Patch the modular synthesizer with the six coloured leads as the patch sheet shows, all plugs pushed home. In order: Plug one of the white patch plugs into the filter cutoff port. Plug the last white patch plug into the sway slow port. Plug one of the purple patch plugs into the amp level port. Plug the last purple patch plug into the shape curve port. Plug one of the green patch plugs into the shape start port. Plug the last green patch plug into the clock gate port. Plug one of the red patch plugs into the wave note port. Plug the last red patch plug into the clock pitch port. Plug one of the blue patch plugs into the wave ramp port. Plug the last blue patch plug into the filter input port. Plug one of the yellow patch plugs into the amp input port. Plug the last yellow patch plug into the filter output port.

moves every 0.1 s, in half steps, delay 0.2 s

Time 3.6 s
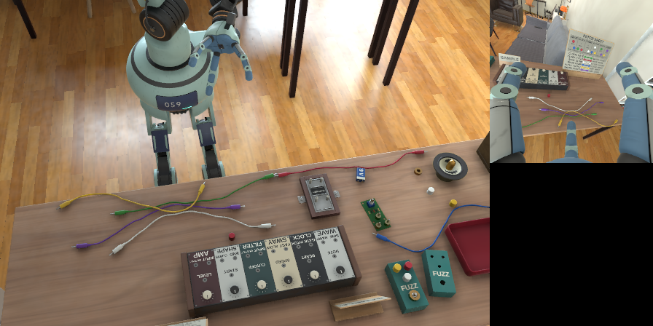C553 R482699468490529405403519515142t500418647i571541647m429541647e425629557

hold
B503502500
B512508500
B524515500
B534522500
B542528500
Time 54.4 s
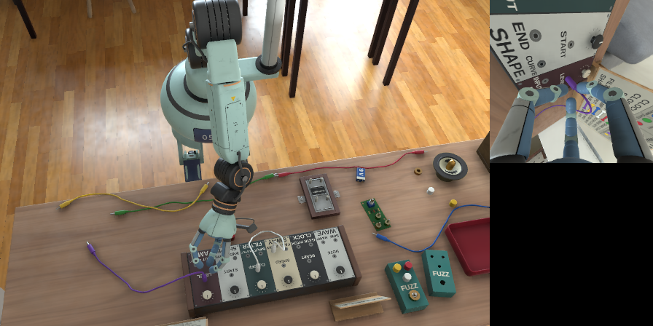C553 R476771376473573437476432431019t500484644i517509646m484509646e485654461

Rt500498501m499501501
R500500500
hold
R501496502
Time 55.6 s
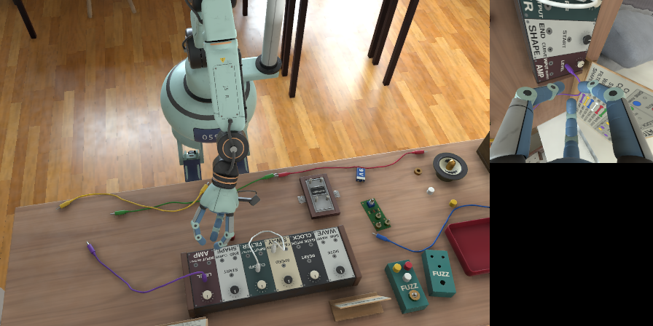C553 R478755384480580443479440423025t500479647i518510647m482511647e482642477

R467490499516490497500
R462490498516490497500
R452490496516488497500
R441492495521486497500
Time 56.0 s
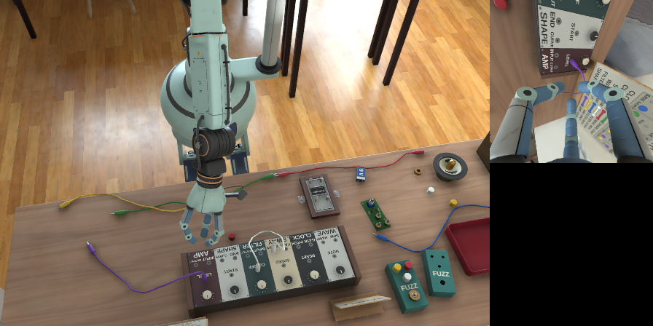C553 R472752384487586451483450415025t500479647i518510647m482511647e478640479

R425496496529480497500
R414496495536474496500
R405498497540472497500
R398498498544470499500
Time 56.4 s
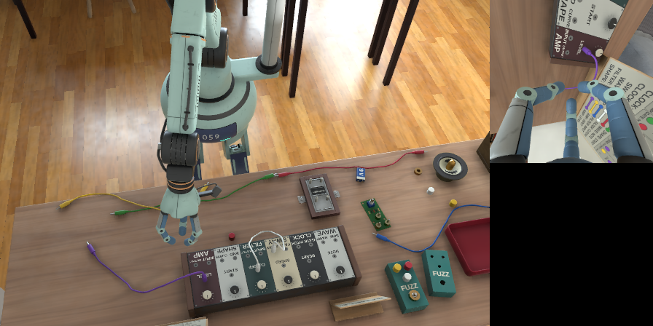C553 R458751384494594467493466406025t500479647i518510647m482511647e472642476

R395500497547468502500
R394502496548468507500i500501500
R397504496546468511500
R397506499544468512500
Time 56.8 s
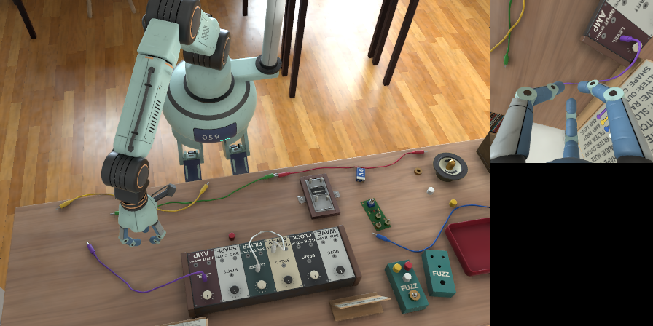C553 R436751384499600499516499401025t500479647i518510647m482511647e462652463

R390516497544468515500
R391530496544470520500
R413544500542470522500
R440556504541468523500
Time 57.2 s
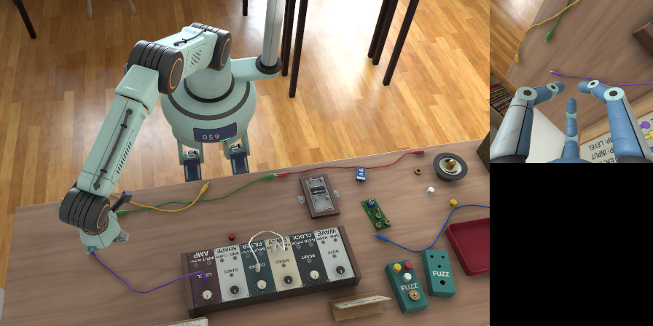C553 R412753385487594530537533413026t500479647i518511647m482511647e450673447

R465574509536470524500
R481590511531476524500
R489594512517486517500
R493592511505494506500
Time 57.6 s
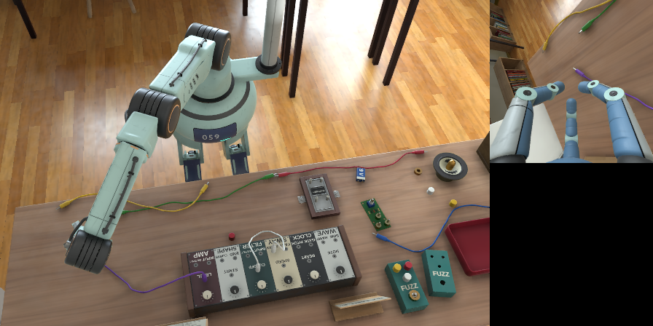C553 R399766387465579551546562436026t500479647i518511647m482511647e447699437

R496578511
R498558507
R500530503
hold
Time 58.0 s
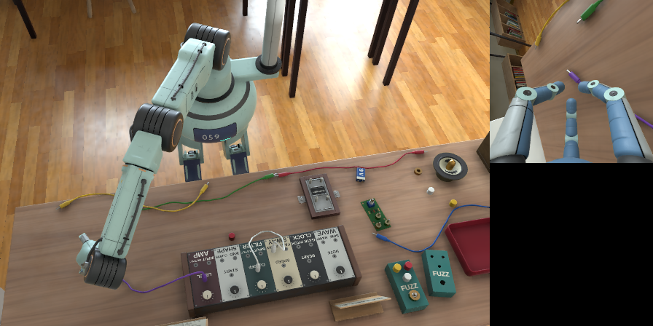C553 R397784390459574553545567441026t500479647i518511647m482511647e448709435

hold
hold
R490516513500502500500
R481534527500506500500
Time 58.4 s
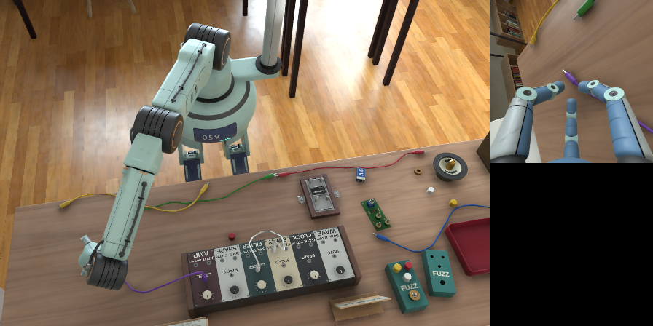C553 R397786390459574553545567441026t500479647i518511647m482511647e448711435

R481534527
R487526519
R492518512
R494514508
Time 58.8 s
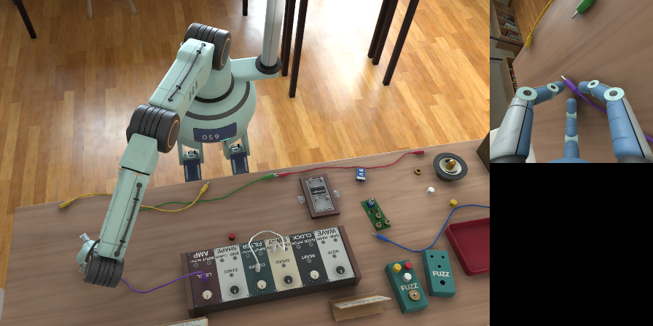C553 R394792394461574554544567440026t500479647i518511647m482511647e446711435

hold
Ri502502501m498503501
Ri502503502
Ri502504502m497504502
R500508503t500505500i498501502m502501502
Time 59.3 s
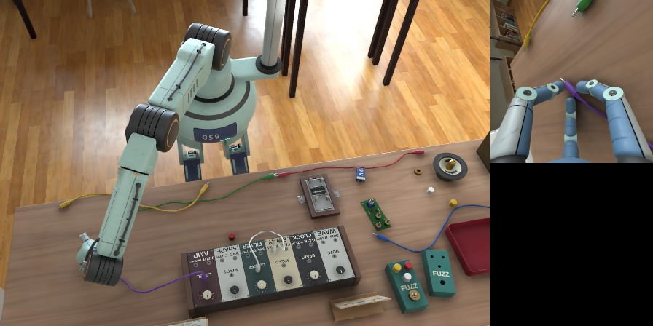C553 R393794396461575554544567440022t500479647i517508645m483508645e445710435

R500512503i497501501
R497516503t500505500i497500501m503501501
R497516503t500505500i496501501m504501501
R497514503t500505500m503502502
R498514504t500501499i500505501m500505501
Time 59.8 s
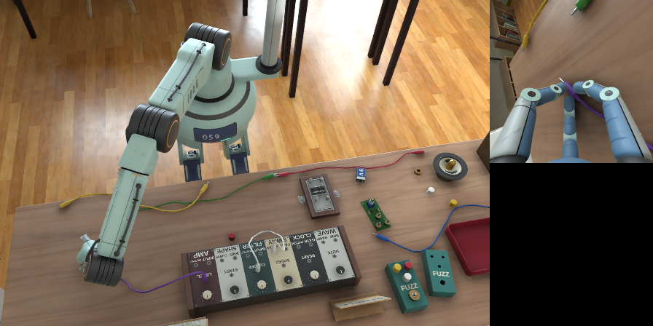C553 R393795396461575554544567440012t500485647i513503645m487503645e445711435

R498516504t500504497i496503499m504503499
Rt500506496i495502498m505502498
hold
Rt500506498
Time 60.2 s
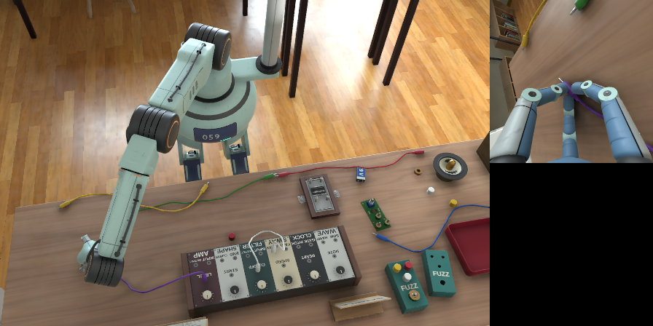C553 R393795396460574554544567440010t500485646i512502644m488501644e445711435

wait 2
R497488503499500498500
R497460503496500495500
R498424501485500489500i494499498m506499498
R506398500473502481500i492497496m508498496
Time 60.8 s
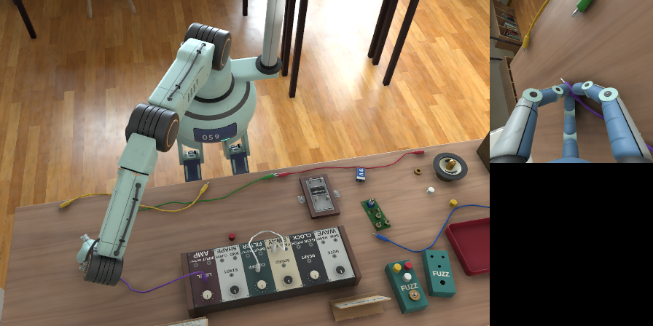C553 R393793396461575554544566440008t500489645i512504645m488504645e445710436

R521384500469502476500t500502499i491496495m509497495
R541382499468502475500i490495495m510496495
R564390495468502475500
R581398494466502476500m510497495
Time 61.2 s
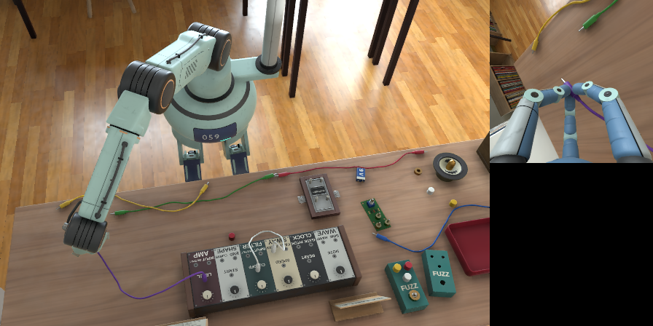C553 R396771396472588538552547428007t500490645i512504645m489504645e445684443

R597428493465500475500i490497495
R611454492461500470500
R618480491463502469500
R626494487461502470500i489498495
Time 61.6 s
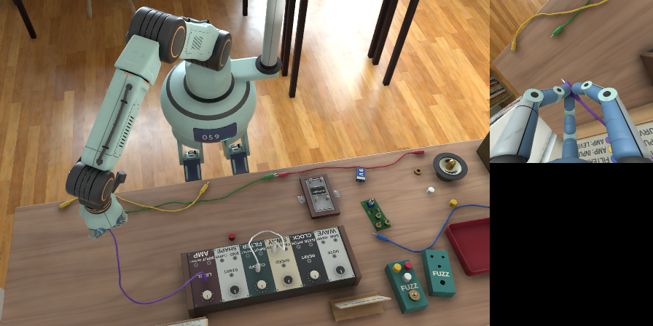C553 R416753393490599512557516420006t500490645i511503645m489503644e453659457

R629500487463500472500
R630502489464500473500
R630504489465500472500m511498495
R629506487465500472500i489497494
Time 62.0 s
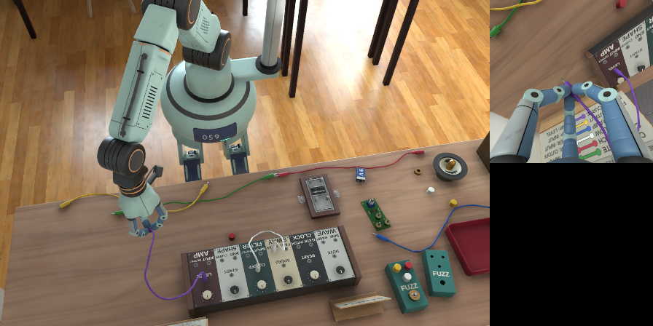C553 R444751390510598484557481420006t500490645i511503645m489503645e461647469

R627512489468500475500t500501499
R621518491469500476500
R593526492471500478500
R556534494475500480500
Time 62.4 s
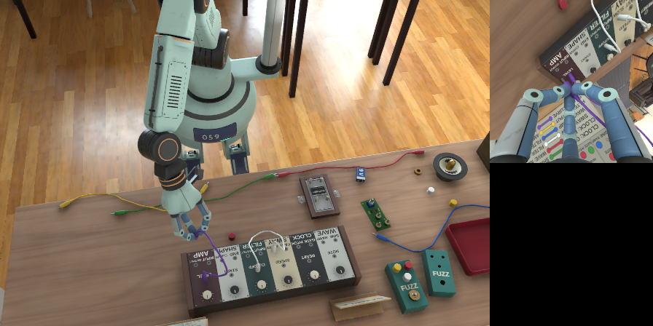C553 R472753387528587460550451428006t500489645i511503644m489503645e468642476

R527548498477500483500t500501500
R507556499481500487500
R499558498
R499550498m512499494
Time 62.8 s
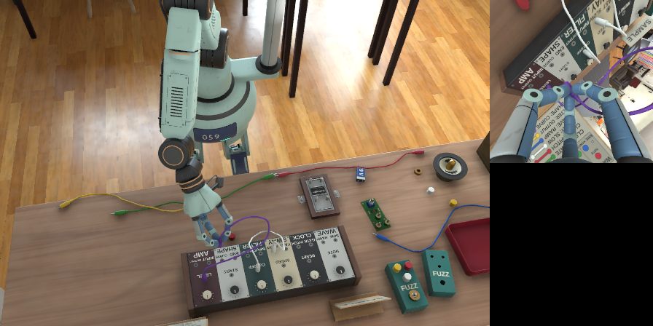C553 R483760386538574445542433439007t500489645i511503644m489503645e470644473

R500530500i489498494
hold
hold
Ri488498494
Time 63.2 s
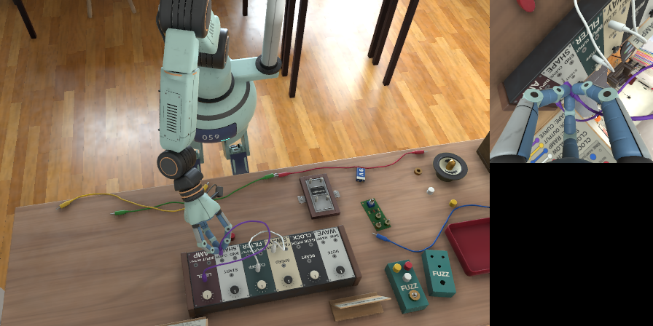C553 R483769385539572443541431441006t500489645i511503644m489503644e468649465

hold
R502500499
hold
R502500499
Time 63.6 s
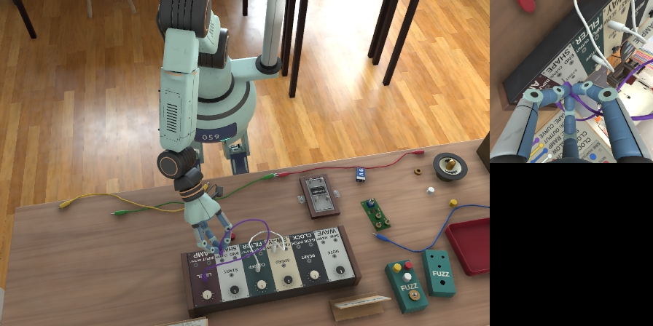C553 R483769385539572443541431441006t500489645i511503644m489503644e468649465

hold
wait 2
R500502500
R501510502
R501518502501500502500
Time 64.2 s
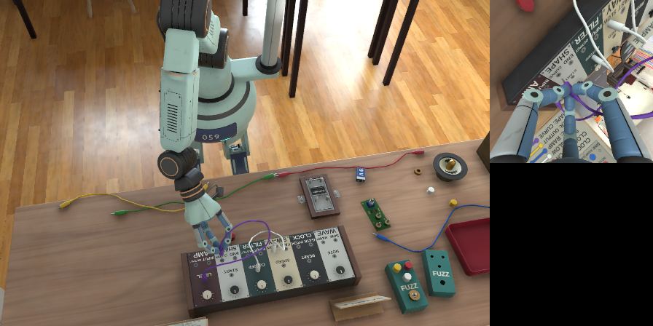C553 R483769385539572443541431441006t500489645i511503644m489503644e468649465

R502518499i487499494
R500512494
R499508490i488499494
R499508490
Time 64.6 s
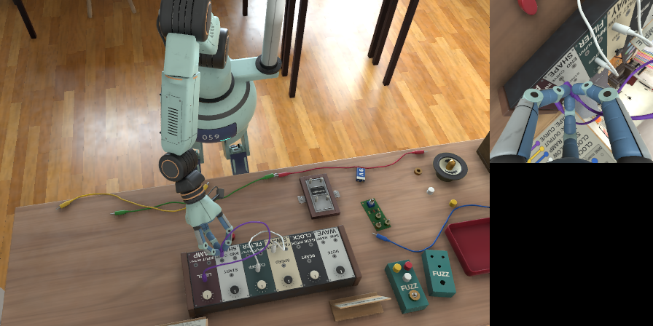C553 R483772385539573443541431440006t500489645i511503644m489503644e468651463

R500508494
R500506500
R500504503
R501506502
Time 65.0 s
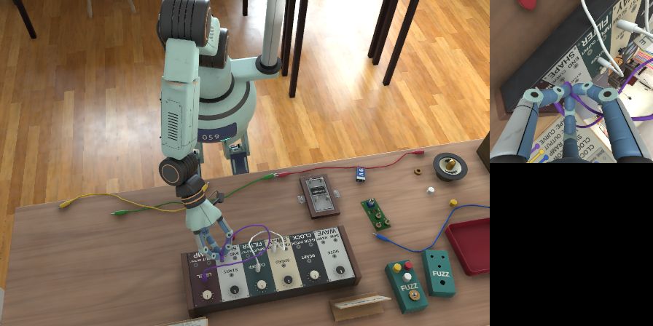C553 R483773383539573443541431440006t500489645i511504644m489503644e468653461

hold
hold
R500502500
hold
